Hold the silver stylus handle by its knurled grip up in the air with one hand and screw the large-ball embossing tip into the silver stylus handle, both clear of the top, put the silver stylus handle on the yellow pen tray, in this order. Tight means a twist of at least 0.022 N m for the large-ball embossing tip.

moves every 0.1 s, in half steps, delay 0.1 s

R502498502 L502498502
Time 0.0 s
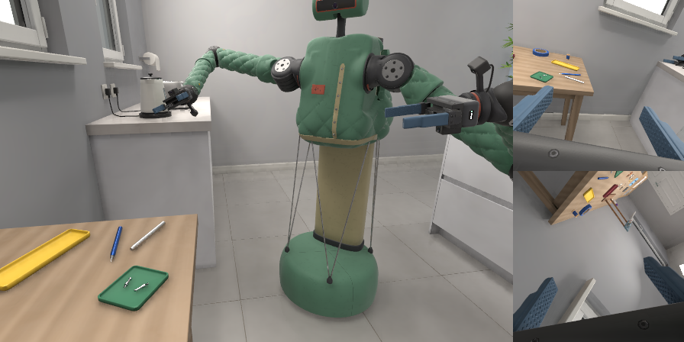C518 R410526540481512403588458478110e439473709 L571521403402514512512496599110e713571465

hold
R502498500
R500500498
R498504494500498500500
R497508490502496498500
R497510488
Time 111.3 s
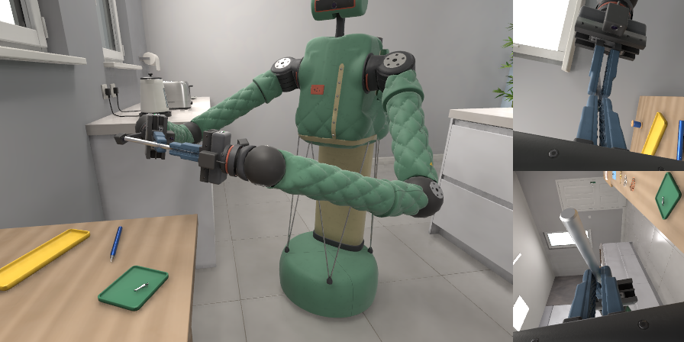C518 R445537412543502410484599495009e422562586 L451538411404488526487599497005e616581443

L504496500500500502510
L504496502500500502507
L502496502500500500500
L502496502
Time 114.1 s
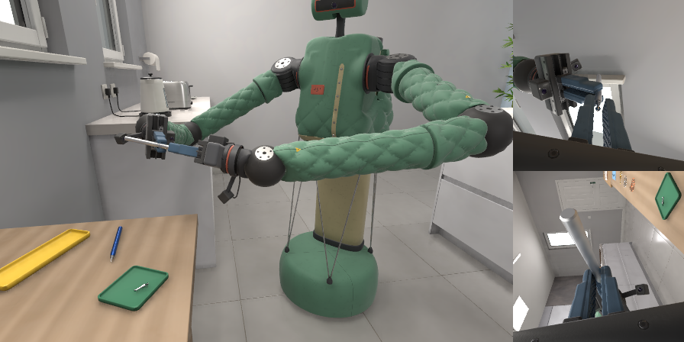C518 R445537412542503409484599495009e422562586 L451538411404488526478471407012e629529417

L500498502608514470500
L502494500606514470500
L502498504608514470500
L502496502608514470500
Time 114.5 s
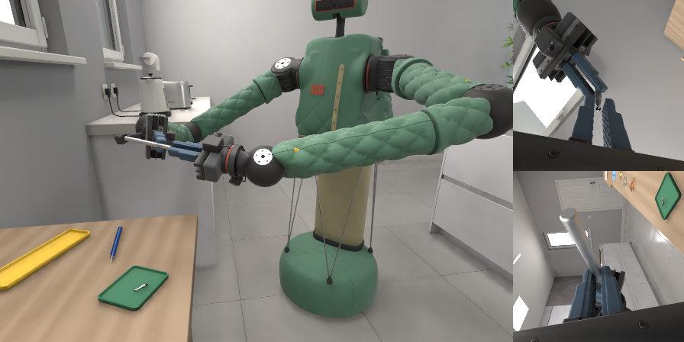C518 R445537412542503409484599495009e422562586 L451538411404488526471551419012e627518414

L502498502585512477500
L502496500541506490500
L502498502
L502496502502500500500
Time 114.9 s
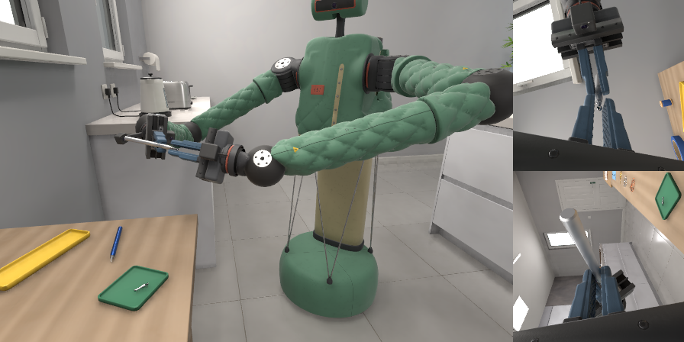C518 R445537412542503409484599495009e422562586 L451538411404488526476586454012e625510414

L502496502500500500500
hold
L502498502498500500488
hold
hold
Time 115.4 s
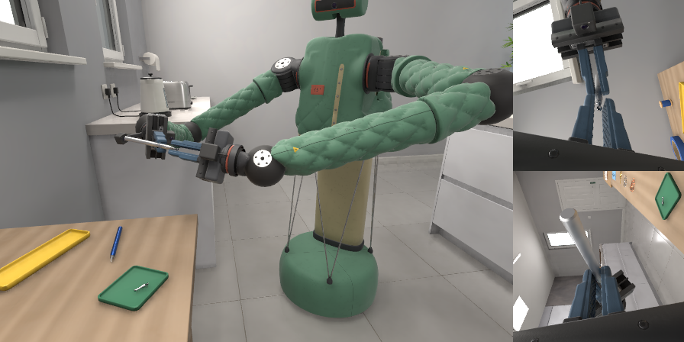C518 R445537412542503409484599495009e422562586 L451538411404488526477586454006e625510414

hold
L502496502476496507500e486512503
L502496502435492518500
L502496502403488527500
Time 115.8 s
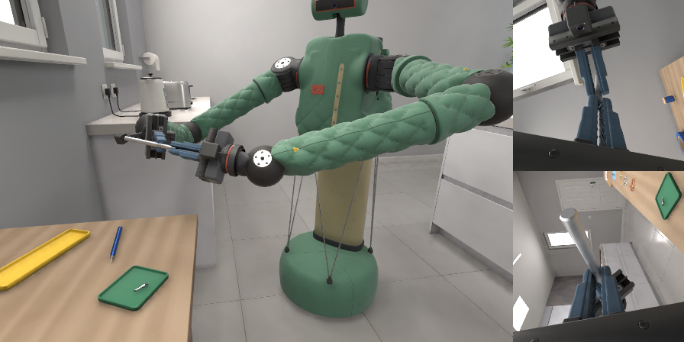C518 R445537412542502409484599495009e422562586 L451538411404488526474578443005e625510414

L502498502394486530500
L500498502390484530500
L500496502390484530500
L502496502390486530500e493554510
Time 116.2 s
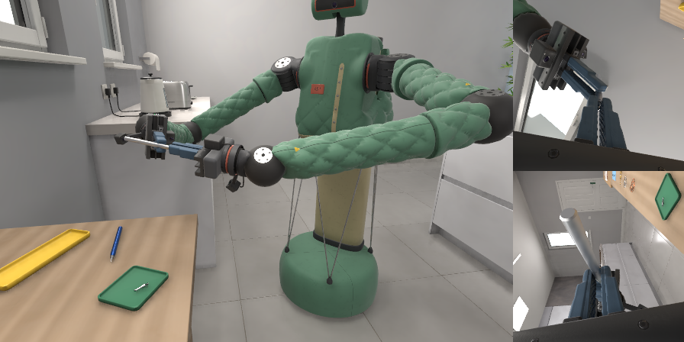C518 R445537412542503409484599495009e422562586 L451538411404488526472510404005e627520415

L502496502390486530500
L500498500390486532500
L500496500390486532500
L502496500390484530500e487552515
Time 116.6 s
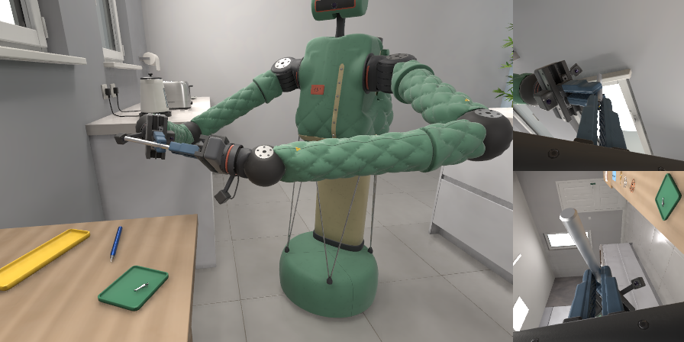C518 R445537412542503409484599495009e422562586 L451538411405488527488434426005e629531417

L502496500392484530500
L502496500388484532500
L500496500390486532500
L500496500390486530500
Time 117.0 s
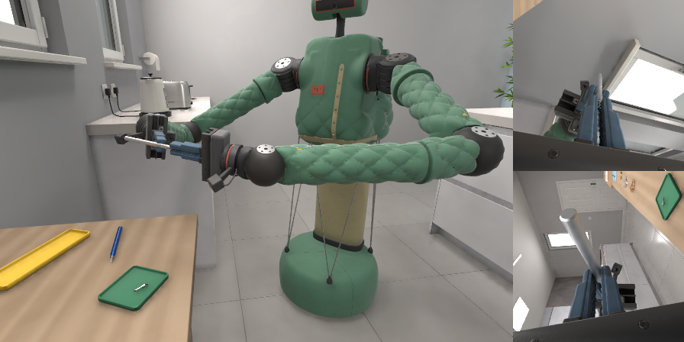C518 R445537412542502409484599495009e422562586 L451538411404488526511401496005e629541420

L500496500390484530500
L502494500388484532500e479554523
L502496500390486532500
L502494500390486530500
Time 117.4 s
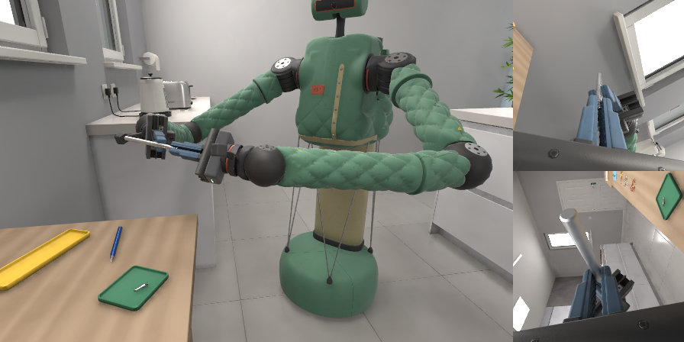C518 R445536412542502409484599495009e422562586 L451538411404488526527433569005e628552424

L500494500390486530500
L500494500392486530500
L502496500392486532500
L502494502390486532500e466556536
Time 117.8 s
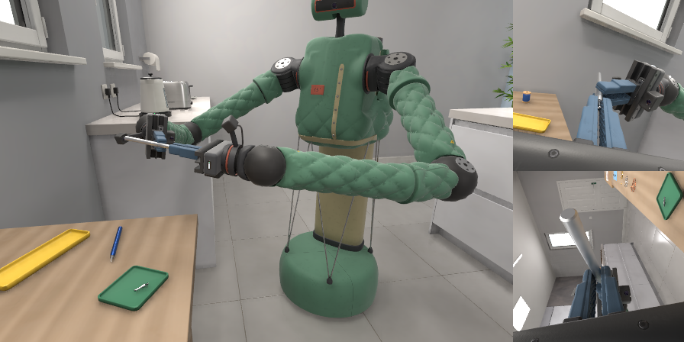C518 R445536412542502409485599495009e422563586 L451538411404488526525508596005e625562429

L502494502390486530500
L502494502390486530500
L502496502388486532500
L500496502390486532500
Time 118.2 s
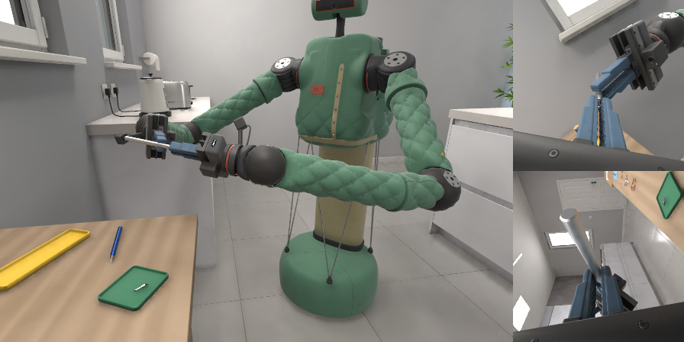C518 R445537412542502409484599495009e422563586 L451538411404488526507579561005e621572436

L500494502392486530500e462540536
L502496500411488525500
L502494500457494512500
hold
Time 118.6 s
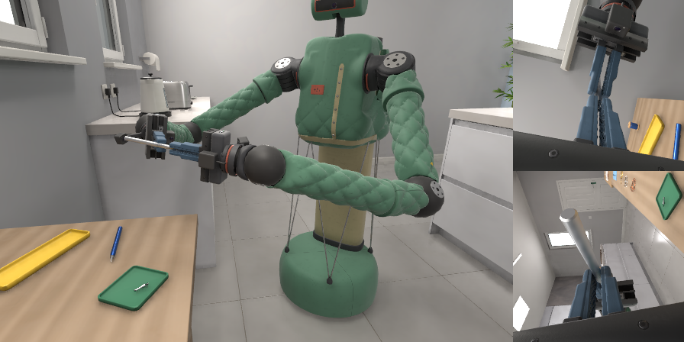C518 R445537412542502409484599495009e422563586 L451538411404488526487599498005e616580442

hold
R504498502 L504496502
hold
hold
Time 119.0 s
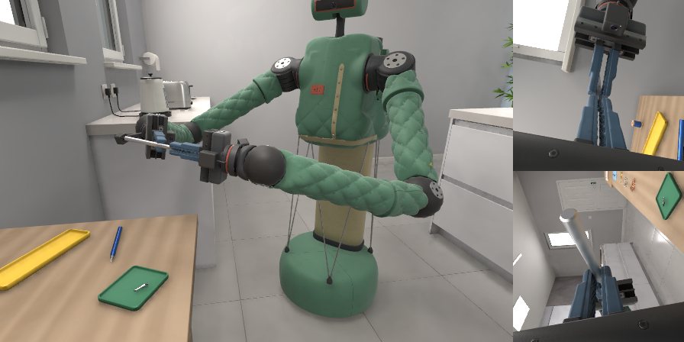C518 R445537412542502409484599495009e422563586 L451538411404488526487599497005e616581443

hold
hold
hold
L504494500
hold
hold
L502494500500500502510
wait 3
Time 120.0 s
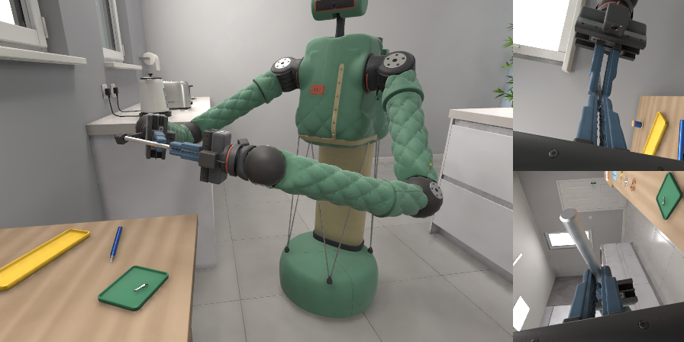C518 R445537412542502409484599495009e422563586 L451538411404488526486599497015e615581443

hold
hold
L510498497508500498500
L518498495518502495507
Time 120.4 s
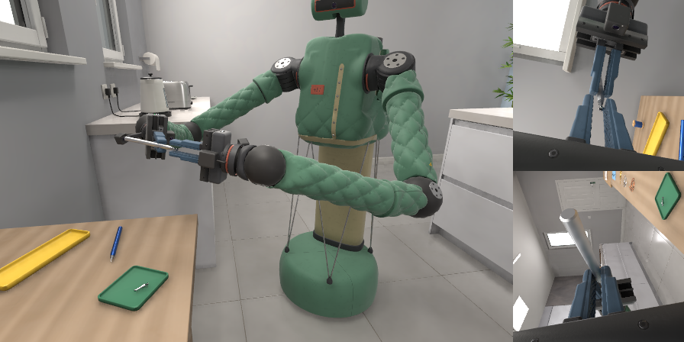C518 R445537412542503409484599495009e422562586 L451537411404487526486599497015e615581443

L526498493526504493500
R500496500 L530498492532504492512
R488498495504502496500 L532496490533504490500
R475500487511504489500 L532494490535506490505
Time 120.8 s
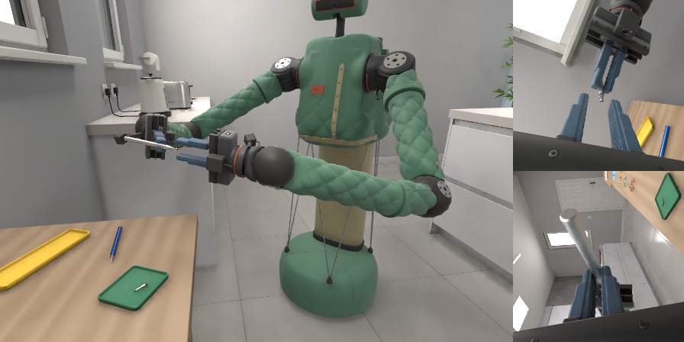C518 R445537412542503409484599496009e422562586 L456538409404488526492598517027e620580441

R469502482519506483500 L529490488536506492500
R467504478525510479500 L527492488535504490504
R467506476527512476500 L529490484535504490500e519482485
R469506476527514476500 L527486484535504490504
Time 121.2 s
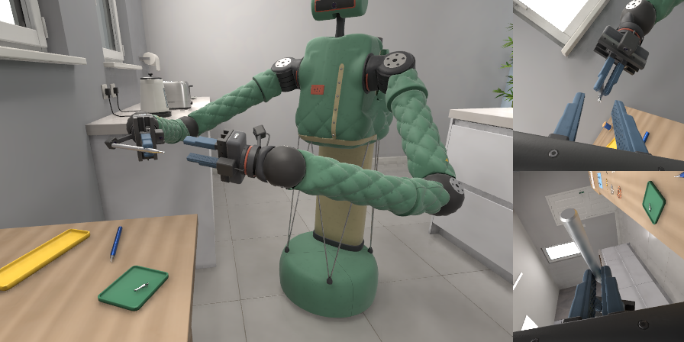C518 R438539408538510408498599510009e419556584 L462537406404488526500591542036e626577439

R469508476527514476500 L527486484536506492500
R471506478527514476500e490446467 L523484487534506492500
R469508476525516475500e492446464 L523484485533504490500
R471508476525518475500e496450462 L521480485533504490500
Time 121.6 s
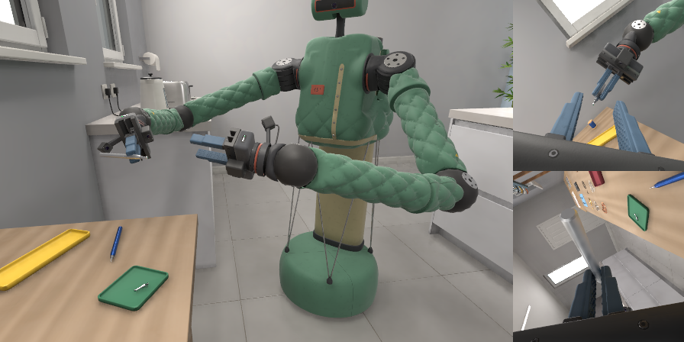C518 R431541402532521408518594528009e415543580 L467535403404488526507577563040e632573435

R471508476525518477500e502458460 L521480483535506490500
R473508477523518477500e504460458 L519480483536506492500
R473510477523520475500 L515478483536504492500
R471512476523520475500 L513478483533504490500
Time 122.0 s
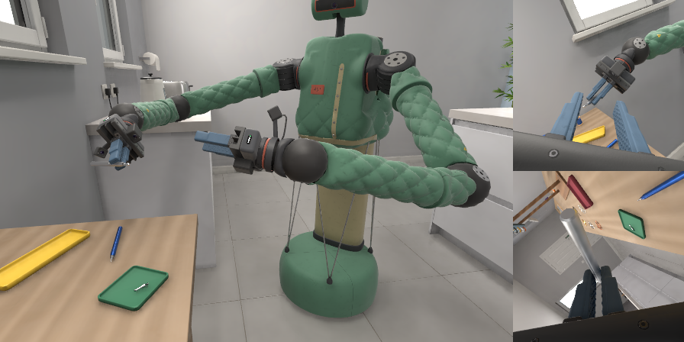C518 R424544397525532408538584539009e413531575 L470531399404487527515557580040e636568432

R471510476523522475500 L511478485528504492500
R471512476523522477500 L509482489520502495500
R471510478521524477500 L504490498510502497500
R471510478519524477500 L502494500504500498500
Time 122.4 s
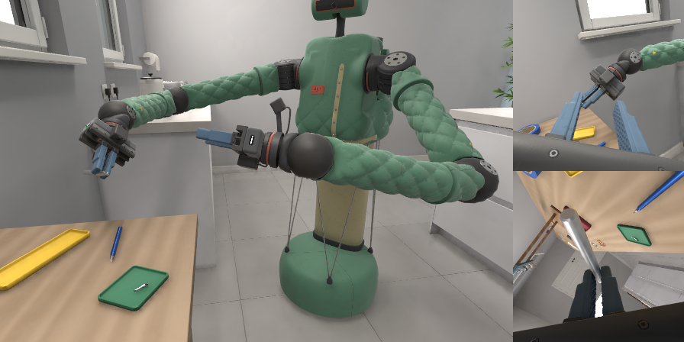C518 R418547391518542411559568544009e414523569 L472528396404487526519541589040e638563430

R471510478519524477500
R473512477519526477500 L502496502
R473514479519528477500
R473512477517528479500
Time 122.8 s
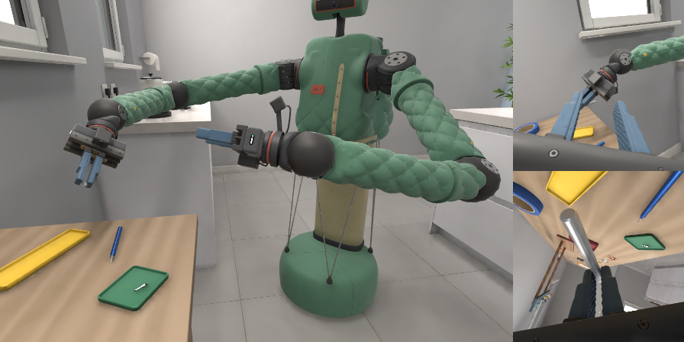C518 R411550386510552415577550540009e416517561 L472528396404488526519540590040e639563429

R473514479517528479500
R473514479515528479500
R473516479515530479500
R475518479515530481500
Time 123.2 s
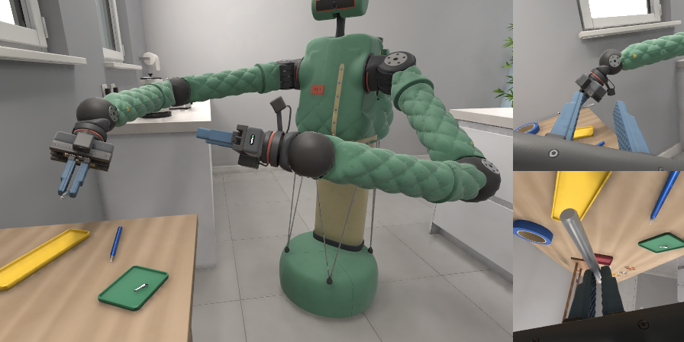C518 R405554381503560420590533528009e420512553 L472528396404488526519540590040e639563429

R473518479513530481500
R473518481513532481500
R475520483513532481500
R477520483511532483500
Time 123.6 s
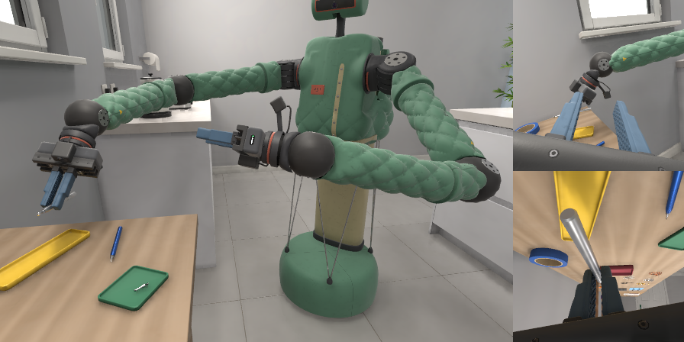C518 R399559376495568427598517509009e425510543 L472528396404488526519540590040e639563429

R477524485511534483500
R477524487511534483500
R479528487509534483500
R483532491507532488500
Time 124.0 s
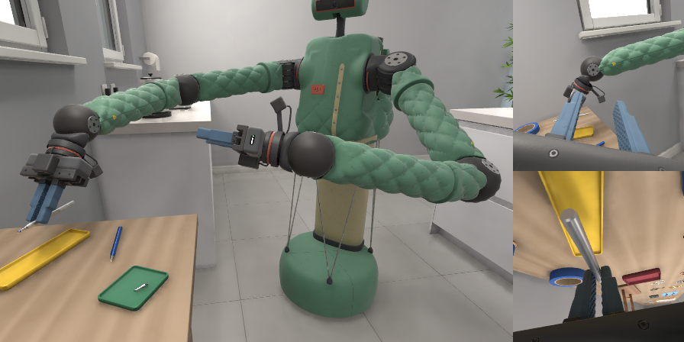C518 R394565372488575435599504487009e433509533 L472528396404488526519540590040e639563429

R488540495506520494500
R492540498
R498528502500502500500
hold
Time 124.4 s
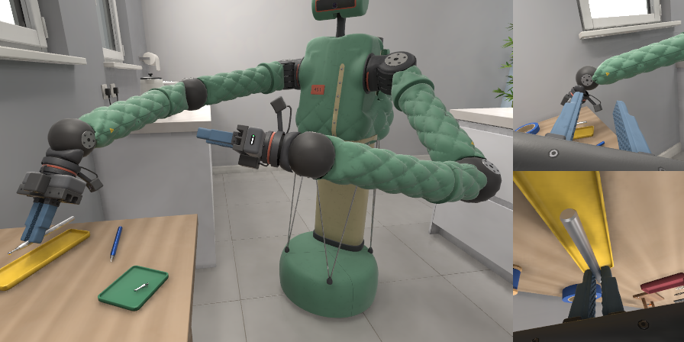C518 R391574370484578439597500475009e441513524 L472528396404488526519540590040e639562429

R502492506
hold
hold
hold
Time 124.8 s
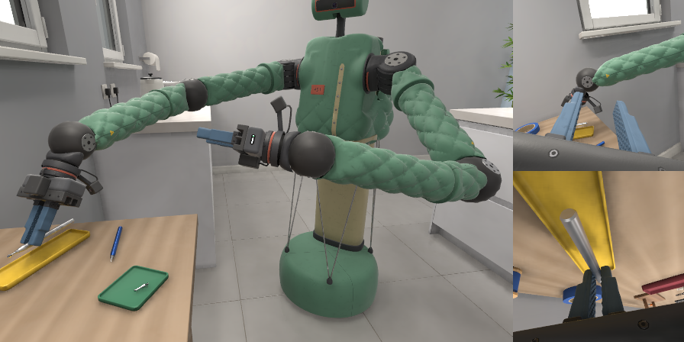C518 R391574370484577439597500475009e442513524 L472528396404488526519540590040e639562429

hold
hold
R502492508 L494498506
hold
hold
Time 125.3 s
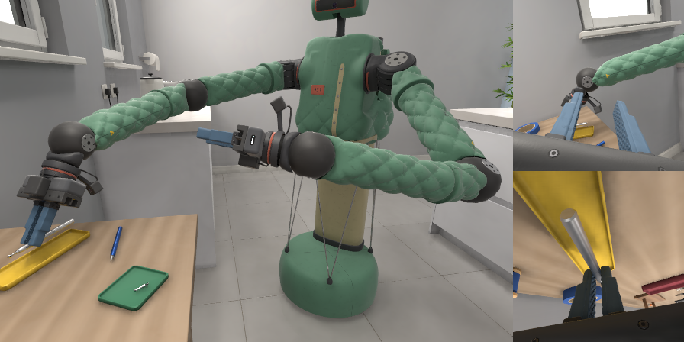C518 R391575370484577439597500475009e442513524 L472528396404488526519540590040e639563429

hold
R504494506
R502502504
R500510504498500500500
R500516504496500500500
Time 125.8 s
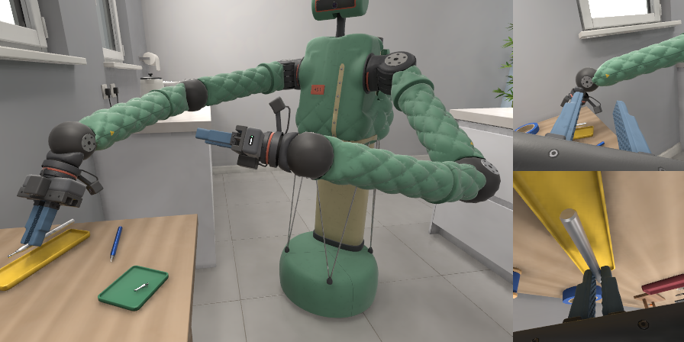C518 R391575370484577439597500475009e442514524 L472528396404488526519540590040e639563429

R498518506
R500516506
R502512506
R502506508
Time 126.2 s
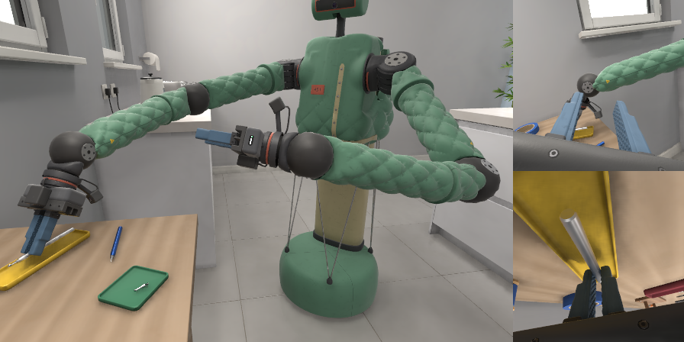C518 R391580369484576438597500475009e444517522 L472528396404488526519540590040e638563429

R502502508
R503498510
R505494510498500500500
hold
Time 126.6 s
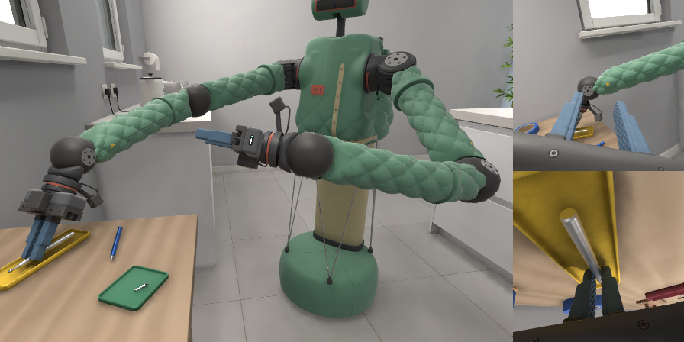C518 R391582369484576438597500475009e445518522 L472528396404488526519540590040e639563429

hold
hold
R502496506
hold
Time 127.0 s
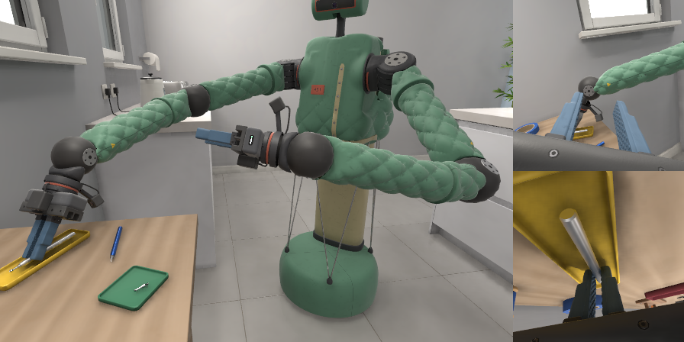C518 R391582369484576437597500475009e444518523 L472528396404488526519540590040e639563429

R504498508
R505496510
R505498510
R503492510
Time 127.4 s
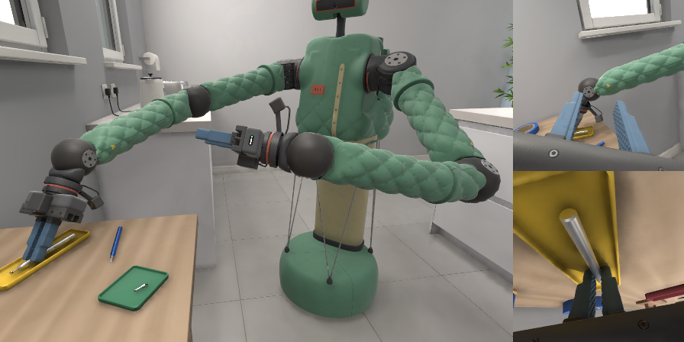C518 R391583369484576437597500475009e445519522 L472528396404488526519540590040e638563429

hold
hold
R504492506
L500496504
